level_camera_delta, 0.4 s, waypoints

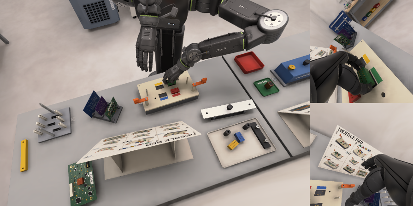R -41 451 421, 0 100 0, -22 0 -98, 81, tips 13 -10 103, 18 89 104, 3 90 105, -11 90 102, -24 88 86. L 42 708 503, 0 100 -1, 95 0 30, 39, tips 13 -13 104, 20 -64 105, 5 -65 105, -8 -36 47, -18 -35 43. Base. Camera 794, -6 89 46, 100 7 0

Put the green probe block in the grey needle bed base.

R500500500500500500500 L500501498500500500485t501483497i499508499m500509498r500501500l500500500 B500500500
